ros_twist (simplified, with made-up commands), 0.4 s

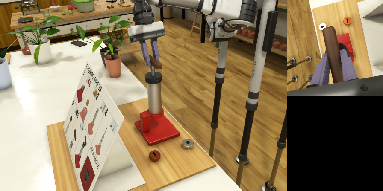R 684 318 307, -4 38 -92, 99 12 1, 21. Base. Camera 912 1082 648, -21 -83 -51, -96 28 -7

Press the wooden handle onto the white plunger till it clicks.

twist: {linear: {x: -0.001, y: -0.001, z: -0.012}, angular: {x: 0.00, y: 0.00, z: 0.00}}
gripper: {position: 0.000}
cmd_vel: {linear: {x: 0.000, y: 0.000}, angular: {z: 0.000}}
